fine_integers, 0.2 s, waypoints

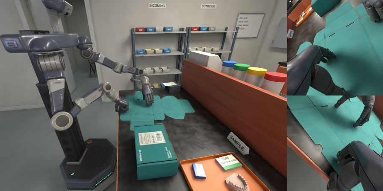R 387 -67 813, -8 -3 -100, 92 39 -8, 4, tips 17 23 106, 21 42 63, 6 44 75, -10 40 67, -21 39 60. L 558 45 835, 1 -1 -100, -28 96 -1, 93, tips 16 6 124, 21 -98 126, 4 -105 124, -12 -100 122, -28 -99 105. Base. Camera 568 -870 1337, -3 90 -44, 100 2 -2
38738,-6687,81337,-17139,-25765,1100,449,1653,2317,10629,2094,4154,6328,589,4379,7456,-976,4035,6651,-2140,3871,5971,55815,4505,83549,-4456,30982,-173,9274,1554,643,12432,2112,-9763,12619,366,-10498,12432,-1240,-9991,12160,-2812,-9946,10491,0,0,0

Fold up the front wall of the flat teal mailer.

39937,-6661,81337,-17013,-25824,1169,353,1700,2368,10642,2097,4155,6320,587,4379,7405,-977,4036,6668,-2106,3860,5968,55631,4722,81749,-4391,31085,39,7844,1561,-757,12635,2098,-9370,12697,442,-9999,12545,-1246,-10020,12161,-2813,-9998,10454,18,-24,2
